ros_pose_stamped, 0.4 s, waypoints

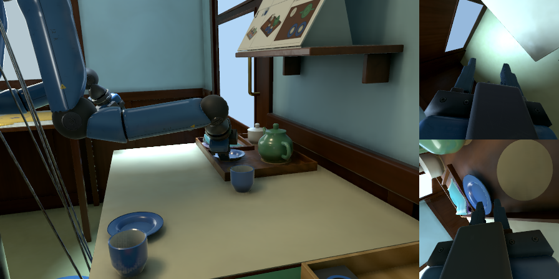R 509 -285 804, 56 43 -71, -55 -44 -71, 20. L 412 176 844, 55 0 -83, -83 0 -55, 50. Base. Camera -141 -984 1088, 63 74 -24, 76 -65 -3
right_pose: {position: {x: 0.5088, y: -0.2851, z: 0.8040}, orientation: {x: -0.830, y: 0.404, z: -0.171, w: 0.344}}
right_gripper: {position: 0.0203}
left_pose: {position: {x: 0.4123, y: 0.1757, z: 0.8438}, orientation: {x: -0.679, y: 0.676, z: -0.203, w: 0.204}}
left_gripper: {position: 0.0500}
base: {forward: 0.0000, left: 0.0000, turn_left: 0.000}

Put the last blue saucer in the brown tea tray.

right_pose: {position: {x: 0.4356, y: -0.3083, z: 0.8508}, orientation: {x: -0.919, y: 0.340, z: -0.129, w: 0.153}}
right_gripper: {position: 0.0158}
left_pose: {position: {x: 0.4123, y: 0.1758, z: 0.8438}, orientation: {x: -0.679, y: 0.676, z: -0.203, w: 0.203}}
base: {forward: -0.0001, left: 0.0000, turn_left: 0.000}
